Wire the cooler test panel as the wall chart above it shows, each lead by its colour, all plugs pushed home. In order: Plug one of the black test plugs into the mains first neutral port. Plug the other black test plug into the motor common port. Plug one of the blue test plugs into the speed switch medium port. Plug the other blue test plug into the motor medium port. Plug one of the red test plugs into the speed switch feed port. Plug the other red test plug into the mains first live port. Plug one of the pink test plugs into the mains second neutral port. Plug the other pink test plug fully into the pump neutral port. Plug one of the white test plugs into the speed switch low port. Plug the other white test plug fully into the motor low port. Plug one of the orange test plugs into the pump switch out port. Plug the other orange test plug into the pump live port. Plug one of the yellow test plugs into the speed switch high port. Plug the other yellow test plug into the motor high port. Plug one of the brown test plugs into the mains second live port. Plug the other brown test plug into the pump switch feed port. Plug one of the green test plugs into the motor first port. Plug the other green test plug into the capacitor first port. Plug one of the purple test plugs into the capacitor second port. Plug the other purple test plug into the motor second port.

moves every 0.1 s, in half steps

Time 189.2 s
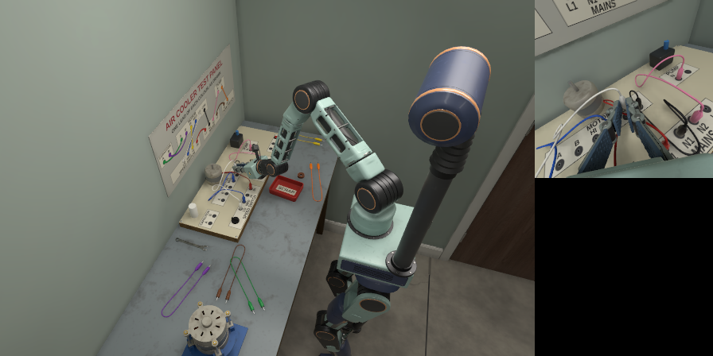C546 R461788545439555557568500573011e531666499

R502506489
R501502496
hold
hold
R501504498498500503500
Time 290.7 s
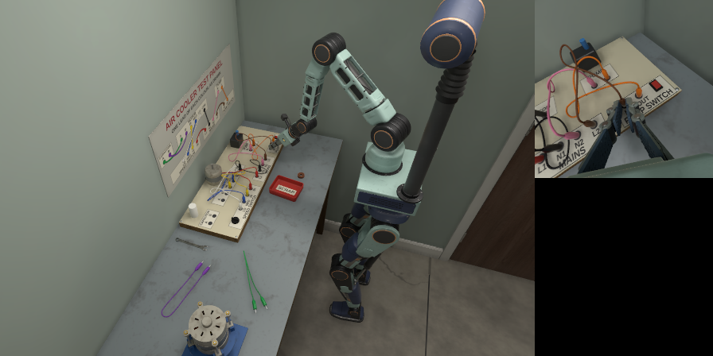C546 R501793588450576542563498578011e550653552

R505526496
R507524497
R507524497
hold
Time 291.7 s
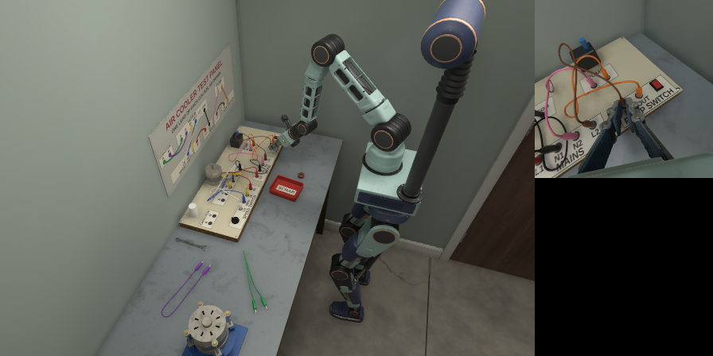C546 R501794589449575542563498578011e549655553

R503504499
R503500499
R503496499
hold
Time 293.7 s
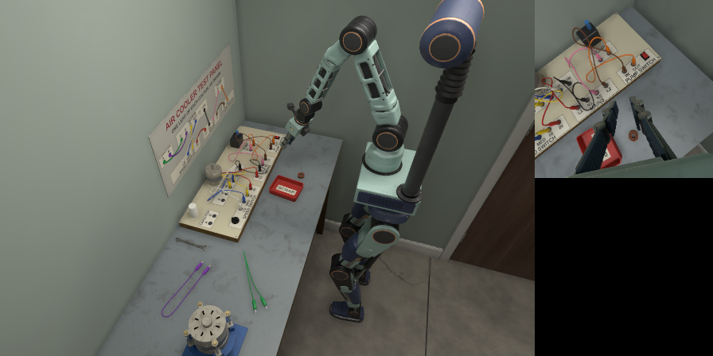C546 R517771565472592526568500573033e567628522

R528496401476508475500
R518500394478510476500
R505506391479510477500e485504447
R496508390480508480500e482508462
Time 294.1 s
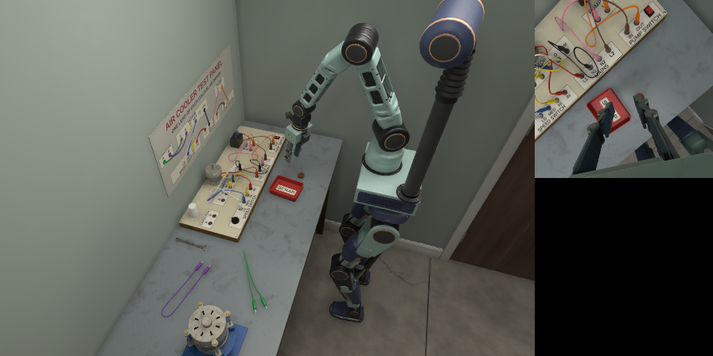C546 R521771542489599511573500568044e565627506

R491508391481506482500
R484510391482506483500
R480512393481506485500
R477512394483506486500
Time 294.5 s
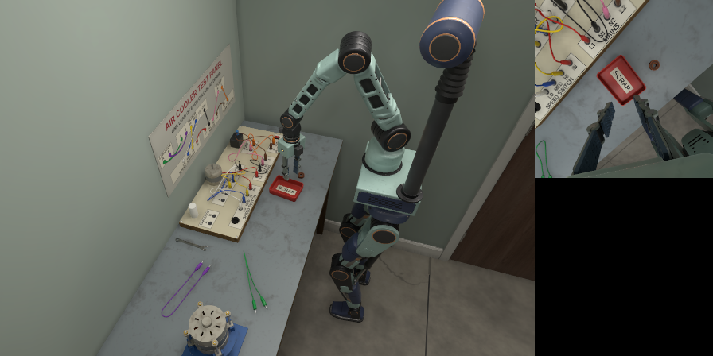C546 R518773519502600498576499565044e560630499

R475512392484506487500
R474514391483506489500
R471512395483506489500
R473512393482506488500
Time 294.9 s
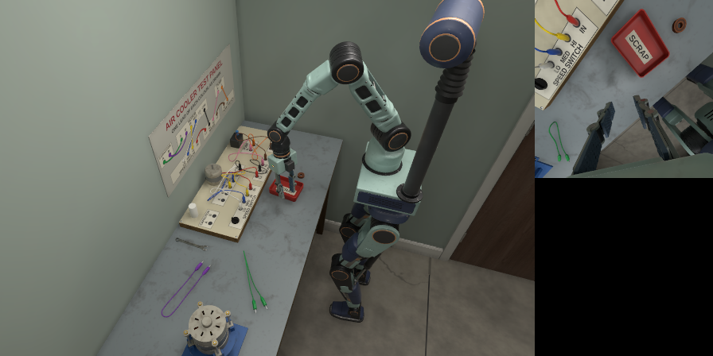C546 R512775495512598487579499561044e553635492

R473512393482506491500
R474512394482506491500
R476512395483506489500e466536475
R473512393483506489500e466538472
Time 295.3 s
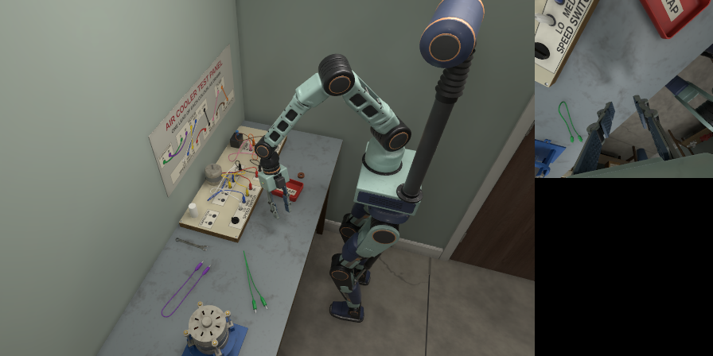C546 R507778472520595474582499558044e546642487

R473512393482506491500e467540478
R473512393482506491500e466542482
R474512394482506491500e466544482
R473512393482506491500e467546481
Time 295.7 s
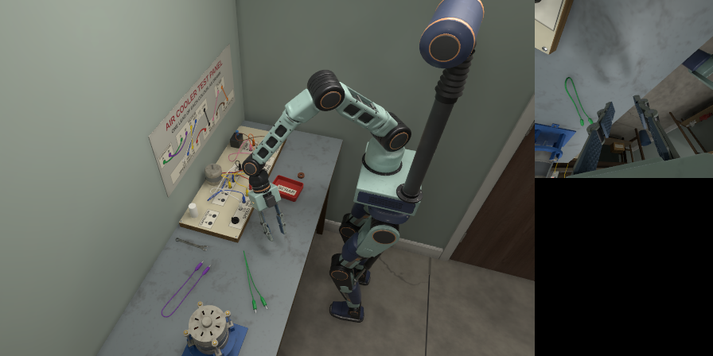C546 R501780448526589462584499555044e539651481

R473512396481506492500e467548481
R473512396481508492500
R471512395482508491500
R471512395482506491500
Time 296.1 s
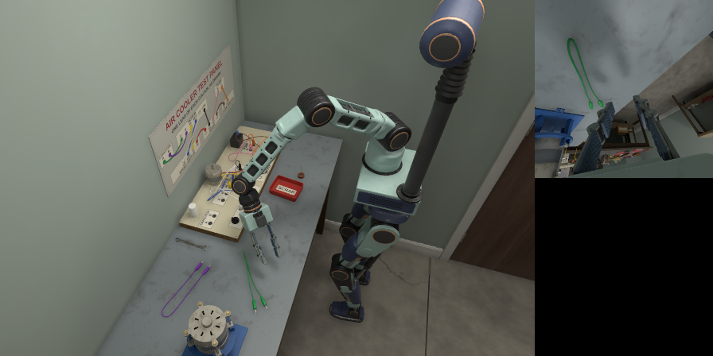C546 R495783425531581450586499551044e532662477

R471512395481506492500
R474518399479508491500
R476532410478510490500
R480542432475510491500
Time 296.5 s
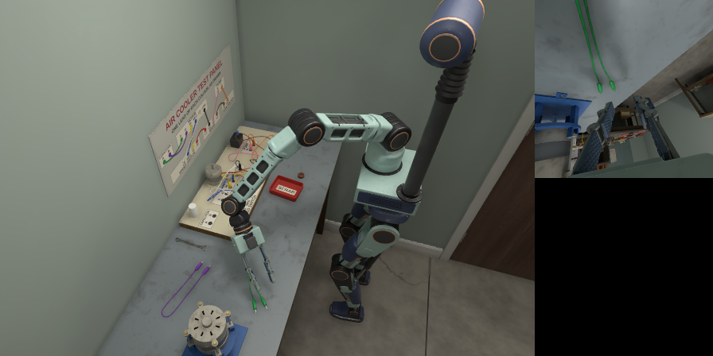C546 R490787403534571438588499547044e525679473

R488544463478508493500
R493534488484506494500
R497518501
hold
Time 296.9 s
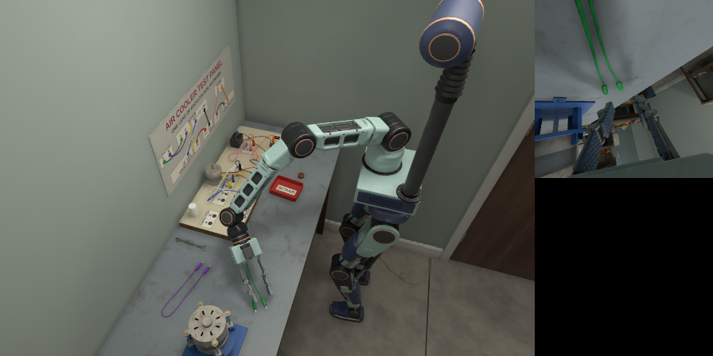C546 R489794398535561429590499544044e521690475

R499500502
hold
R499506502500502500478
R501520503
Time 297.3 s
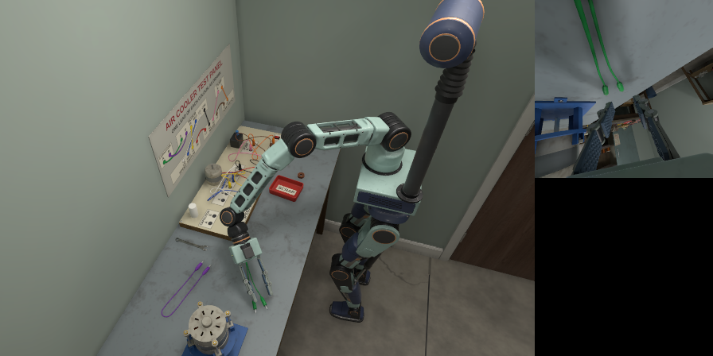C546 R489795398534561429590500543042e521690475

R499530504499500502500
R498530503
R501528503
R500524500
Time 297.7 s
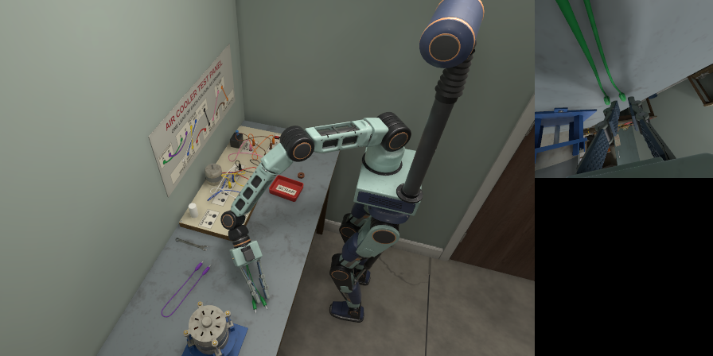C546 R489801399534561429590500544022e520695476

R500518500
R500508500
R500502500502500501500
R500502500502500501478
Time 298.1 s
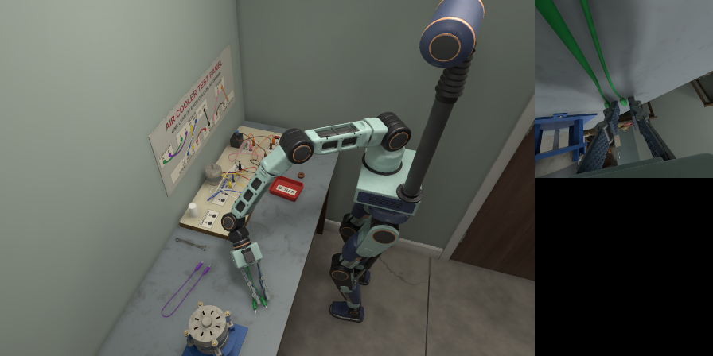C546 R489803399534561429590500544022e520697475

hold
hold
hold
hold
